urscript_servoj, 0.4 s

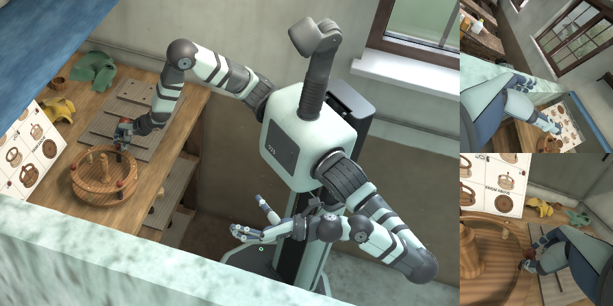R joints 131 16 -13 121 27 27 79, 452 -444 102, 43 3 -90, 6 -100 0, 15, tips 12 20 104, 13 59 105, 6 36 62, -8 34 55. L joints 151 103 64 141 36 1 33, 421 216 445, 34 -93 10, -92 -31 25, 81, tips 13 10 103, 18 -89 104, 3 -89 105, -11 -90 102. Torso joints 757. Base. Camera 1026 869 1553, -44 -54 -72, -83 55 9
servoj([2.2929, 0.2742, -0.2308, 2.1116, 0.4740, 0.4671, 1.3837]) # right
rq_move(207) # right
set_thumb([0.012, 0.020, 0.104]) # right
set_index([0.013, 0.059, 0.105]) # right
set_middle([0.006, 0.036, 0.062]) # right
set_ring([-0.008, 0.034, 0.055]) # right
servoj([2.6324, 1.8048, 1.1211, 2.4669, 0.6294, 0.0096, 0.5769]) # left
rq_move(0) # left
set_thumb([0.013, 0.010, 0.103]) # left
set_index([0.018, -0.089, 0.104]) # left
set_middle([0.003, -0.089, 0.105]) # left
set_ring([-0.011, -0.090, 0.102]) # left
set_torso([0.757])
set_base([0.000, 0.000, 0.0000])

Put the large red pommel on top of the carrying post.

servoj([2.4502, 0.3510, -0.3561, 2.1825, 0.3710, 0.4994, 1.1851]) # right
rq_move(167) # right
set_thumb([0.012, 0.011, 0.104]) # right
set_index([0.013, 0.068, 0.105]) # right
set_middle([0.006, 0.037, 0.061]) # right
set_ring([-0.008, 0.033, 0.055]) # right
servoj([2.6328, 1.8022, 1.1211, 2.4686, 0.6292, 0.0122, 0.5794]) # left
